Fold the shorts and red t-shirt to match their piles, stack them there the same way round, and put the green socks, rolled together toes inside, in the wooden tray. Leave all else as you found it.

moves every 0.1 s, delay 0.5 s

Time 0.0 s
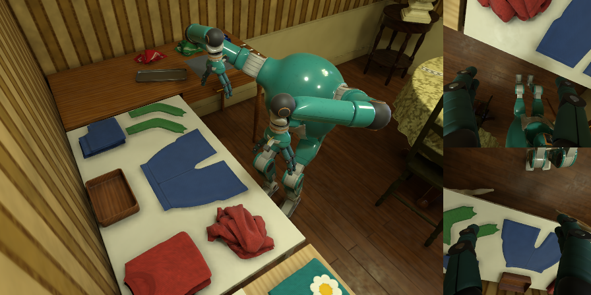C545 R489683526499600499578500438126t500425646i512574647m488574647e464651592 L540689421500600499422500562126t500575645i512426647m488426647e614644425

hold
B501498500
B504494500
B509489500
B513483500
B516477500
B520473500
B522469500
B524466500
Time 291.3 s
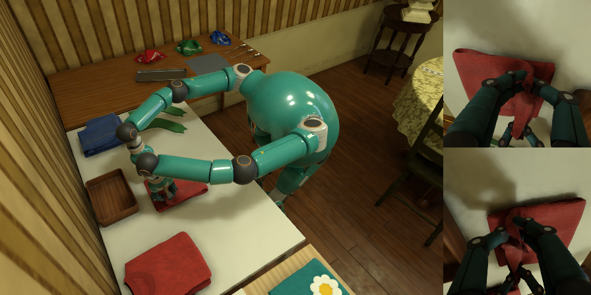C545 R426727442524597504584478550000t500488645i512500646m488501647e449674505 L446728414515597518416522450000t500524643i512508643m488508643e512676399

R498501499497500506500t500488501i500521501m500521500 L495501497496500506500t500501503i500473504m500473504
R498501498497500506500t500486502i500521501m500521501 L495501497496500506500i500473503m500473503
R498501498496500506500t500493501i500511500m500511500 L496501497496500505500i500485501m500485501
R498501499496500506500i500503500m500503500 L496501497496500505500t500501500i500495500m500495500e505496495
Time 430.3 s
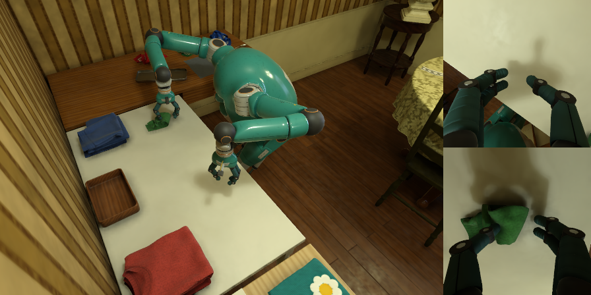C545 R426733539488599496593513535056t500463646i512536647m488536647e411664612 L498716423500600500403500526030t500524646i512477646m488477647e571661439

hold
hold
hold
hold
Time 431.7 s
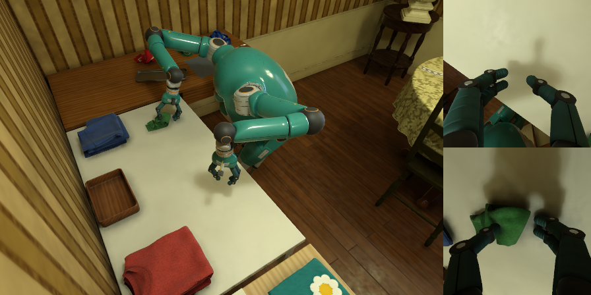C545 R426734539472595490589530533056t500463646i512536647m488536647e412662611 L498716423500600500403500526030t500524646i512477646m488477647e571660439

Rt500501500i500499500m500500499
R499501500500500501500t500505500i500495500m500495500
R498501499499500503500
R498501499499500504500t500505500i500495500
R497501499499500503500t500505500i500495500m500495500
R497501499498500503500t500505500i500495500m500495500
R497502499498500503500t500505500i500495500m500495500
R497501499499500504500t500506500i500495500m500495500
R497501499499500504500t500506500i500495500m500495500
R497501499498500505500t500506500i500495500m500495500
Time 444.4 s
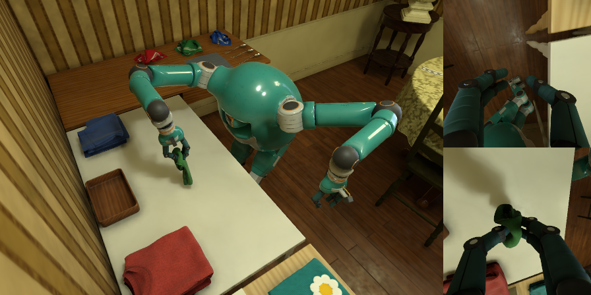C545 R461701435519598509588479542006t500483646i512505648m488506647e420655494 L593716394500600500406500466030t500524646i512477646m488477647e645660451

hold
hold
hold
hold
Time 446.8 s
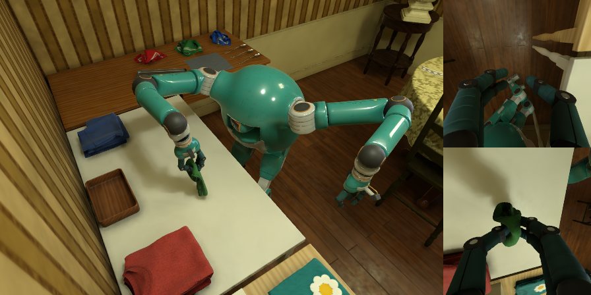C545 R471701425518598510585479549006t500483646i512505648m488506647e424655484 L605716395500600500409500458030t500524646i512477646m488477647e652660454

hold
hold
hold
hold
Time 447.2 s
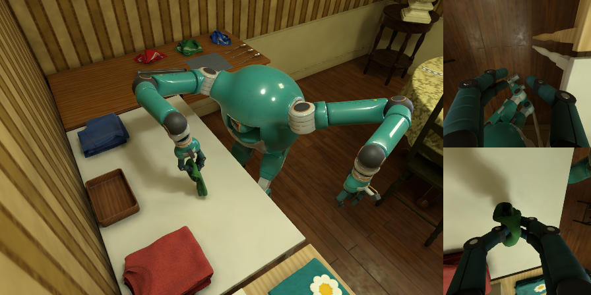C545 R471701425518598510585479549006t500483646i512505648m488506647e424655484 L605716395500600500409500458030t500524646i512477646m488477647e652660454

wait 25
R494497499500503499500
R488494498501507498500
R482491497501511497500
R479490497501513497500
R476489497501514496500
R475490497501513496500
R474492497501514497500
R474493497501514497500
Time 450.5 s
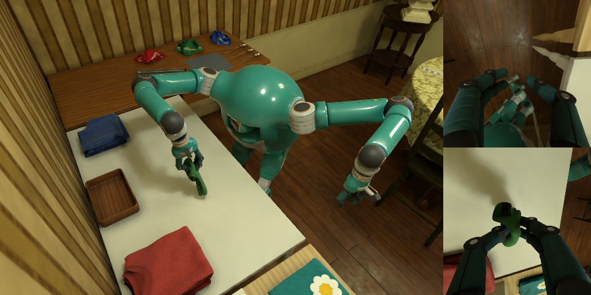C545 R468699425521597510588477542006t500483646i512505648m488506647e422655486 L605716395500600500409500458030t500524646i512477646m488477647e652660454

R474494498501514496500e493498510
R473495498501514496500
R473496499500514496500
R474498499500514496500
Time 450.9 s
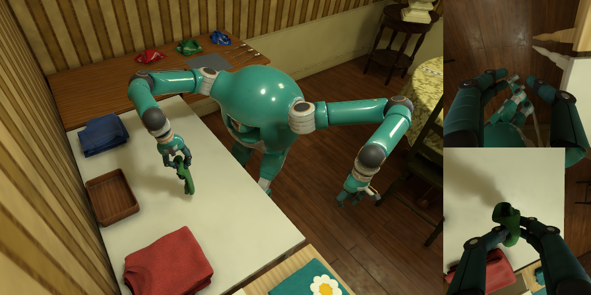C545 R457695424528596506593472523006t500483646i512505648m488506647e418655490 L605716395500600500409500458030t500524646i512477646m488477647e652660454

R474499499499514496500
R473498500499513496500
R473498500499513495500
R472499500499514495500
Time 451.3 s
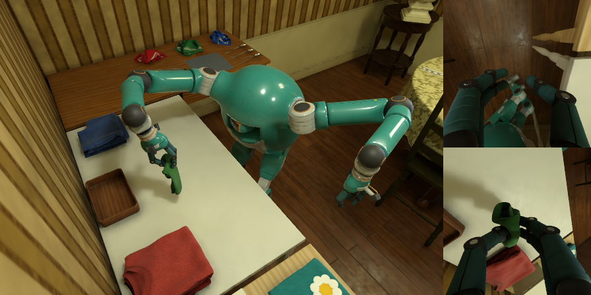C545 R446692423534594501594466503006t500483646i512505647m488506647e415655495 L605716395500600500409500458030t500524646i512477646m488477647e652660454

R472499501498514496500e492501514
R472499501498513496500e493501514
R473499501499513495500e495501511
R473500500499514495500e495503511
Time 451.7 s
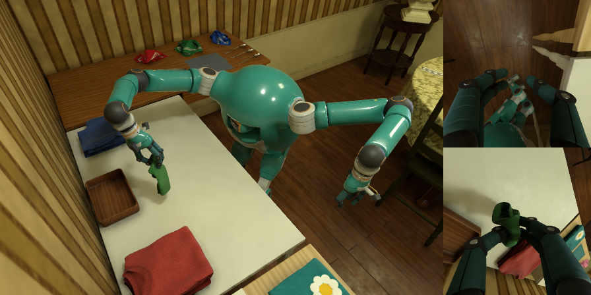C545 R434691423539592492590460484006t500483646i512505647m488506647e411657500 L605716395500600500409500458030t500524646i512477646m488477647e652660454

R474500500499514496500
R475500501498514496500
R474500500497513496500
R473501500497513496500
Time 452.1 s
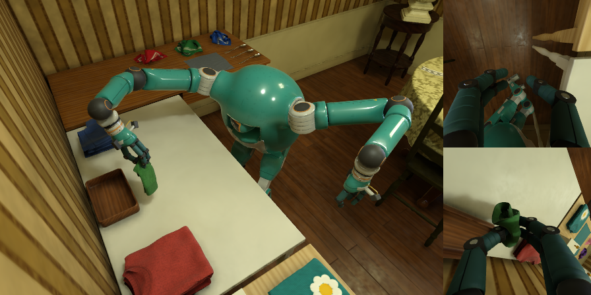C545 R423691423543588482582453468005t500483646i512505647m488506647e408658505 L605716395500600500409500458030t500524646i512477646m488477647e652660454

R473502500497514497500
R473503500496513497500
R473504500496513496500
R474505500496514496500
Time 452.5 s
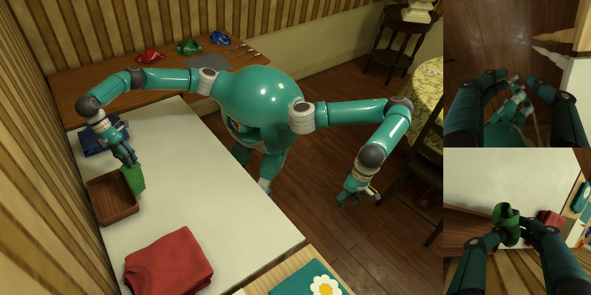C545 R411691423544585470571447453005t500483646i512505647m488506647e406660510 L605716395500600500409500458030t500524646i512477646m488477647e652660454

R476506500496514497500
R478506499496513497500
R482505499497511497500
R488504499498508498500e498501506
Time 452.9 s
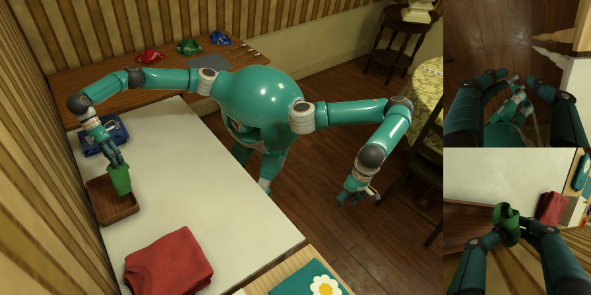C545 R399692422542580457558441444005t500483646i512505647m488506647e404663515 L605716395500600500409500458030t500524646i512477646m488477647e652660454

R494502500499504499500e500497505
Re500498502
hold
hold
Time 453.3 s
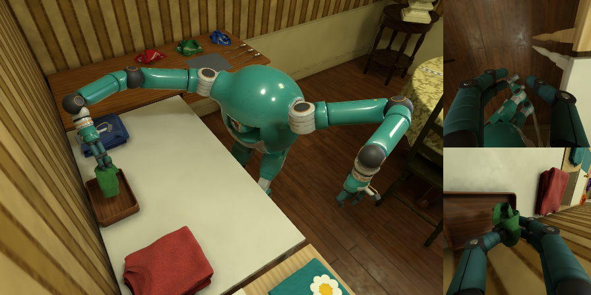C545 R389694422536576445543435437005t500483646i512505647m488506647e402665519 L605716395500600500409500458030t500524646i512477646m488477647e652660454

hold
hold
hold
hold
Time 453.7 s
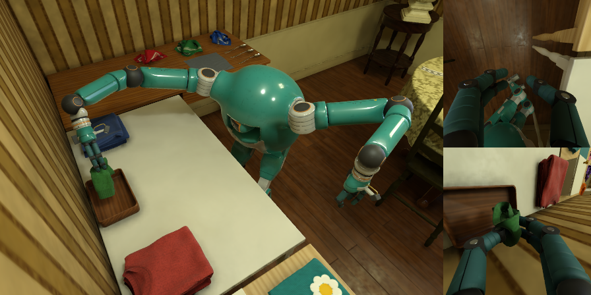C545 R387695422534574443539433436005t500483646i512505647m488506647e402665520 L605716395500600500409500458030t500524646i512477646m488477647e652660454

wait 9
R500503499500501499500
R501506498499501499500
R502509496499500499500
R503510496498500499500
R503511495498500499500
R502510496498500499500
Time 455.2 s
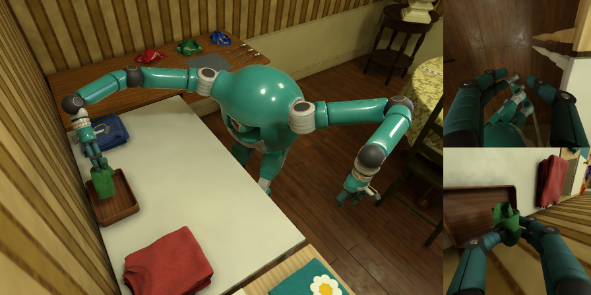C545 R387695422534574443538433436005t500483646i512505647m488506647e402665520 L605716395500600500409500458030t500524646i512477646m488477647e652660454

R503511495
R504511495499500499500
R504510495498500499500
R503510495498500499500
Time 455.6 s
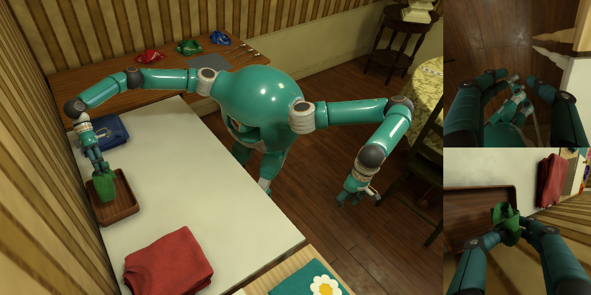C545 R388699420535572441537431438005t500483646i512505647m488506647e401668520 L605716395500600500409500458030t500524646i512477646m488477647e652660454

R503509494498501499500
R504510494
R504510494499500499500
R504509493499500499500
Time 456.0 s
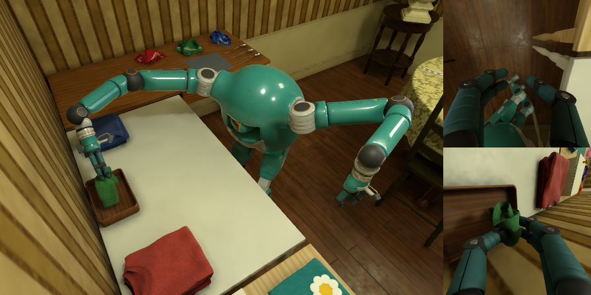C545 R389704418536571439536429440005t500483646i512505647m488506647e401670520 L605716395500600500409500458030t500524646i512477646m488477647e652660454

R504509493499500499500
R504509494
R504509494
R504510493e501500494
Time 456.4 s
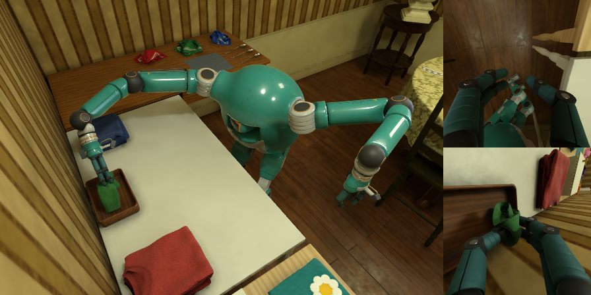C545 R391708415537569438536428441005t500483646i512505647m488506647e400673519 L605716395500600500409500458030t500524646i512477646m488477647e652660454

R504510493
R504509494
R503509495
R503510495
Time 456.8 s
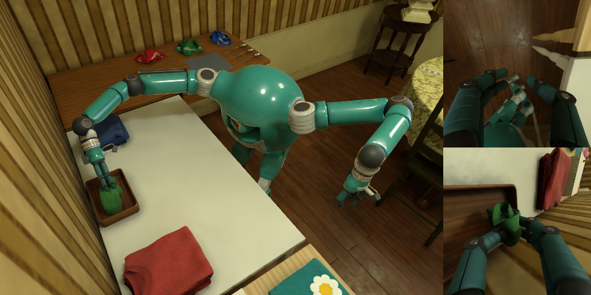C545 R393712412538568437535427442005t500483646i512505647m488506647e401675517 L605716395500600500409500458030t500524646i512477646m488477647e652660454

R503511495
R503511495
R502509497
R501506498
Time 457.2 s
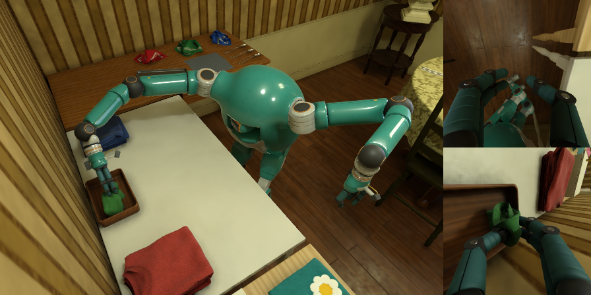C545 R394716409538568437535427442005t500483646i512505647m488506647e401676515 L605716395500600500409500458030t500524646i512477646m488477647e652660454

hold
R500501500
hold
hold
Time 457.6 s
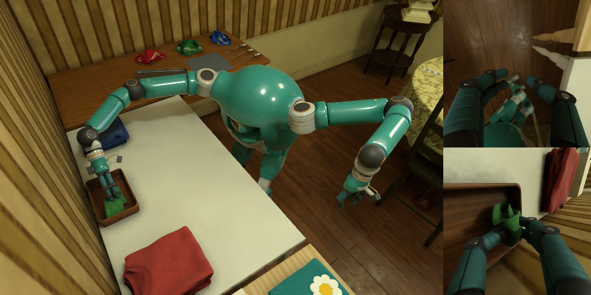C545 R395721407538568437535427442005t500483646i512505647m488506647e401678513 L605716395500600500409500458030t500524646i512477646m488477647e652660454

hold
hold
hold
R500500501
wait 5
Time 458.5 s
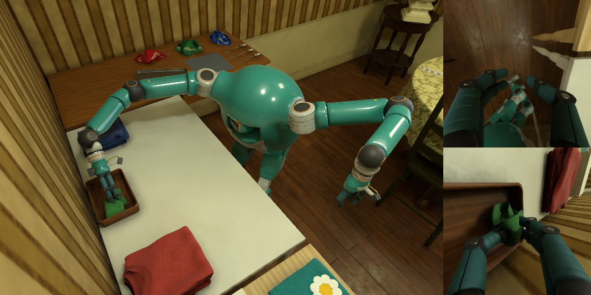C545 R395722407538568437535427442005t500483646i512505647m488506647e401678513 L605716395500600500409500458030t500524646i512477646m488477647e652660454

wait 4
R500501500
R500503499
R500505499
R501505499
R501506499
R501506499
R500506499
R500505499
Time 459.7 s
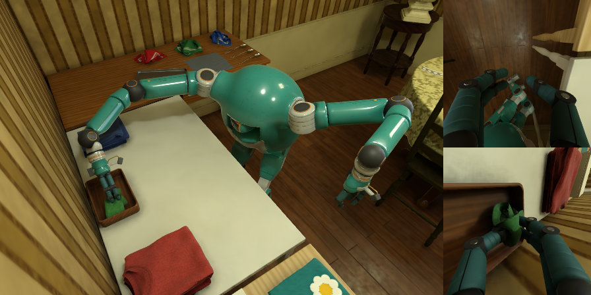C545 R395722407538568437535427442005t500483646i512505647m488506647e401679513 L605716395500600500409500458030t500524646i512477646m488477647e652660454

R500504499
R500503500
R500502500
hold
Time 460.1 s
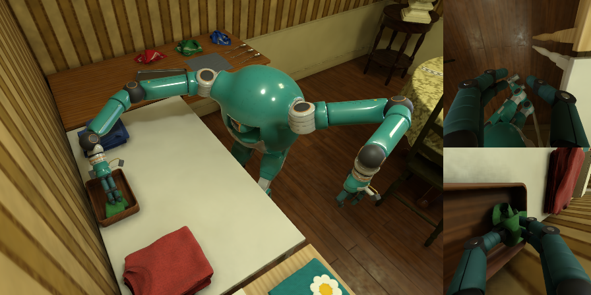C545 R396725407538568437535427442005t500483646i512505647m488506647e401680513 L605716395500600500409500458030t500524646i512477646m488477647e652660454

hold
hold
hold
hold
